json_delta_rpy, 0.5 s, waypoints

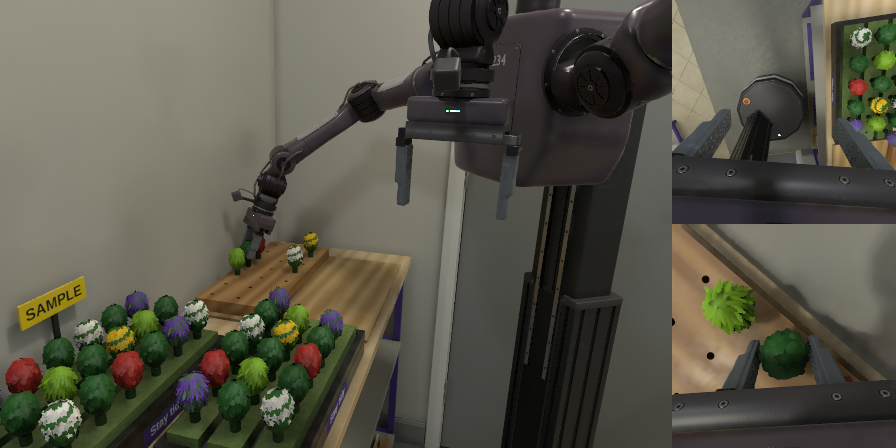R 511 -553 85, 37 9 -92, 24 -97 0, 48. L 332 258 417, 0 0 -100, 72 -70 0, 110. Base. Camera 616 760 546, -26 -93 -28, -96 26 2

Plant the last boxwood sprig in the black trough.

{"right": {"position": {"x": -0.5, "y": 0.2, "z": 8.6}, "rotation": {"roll": -0.1, "pitch": -0.1, "yaw": 0.0}, "grip": 0.30}, "left": {"position": {"x": -0.1, "y": 0.1, "z": 0.0}}, "base": {"forward": -0.1, "left": -0.1, "turn_left": 0.0}}
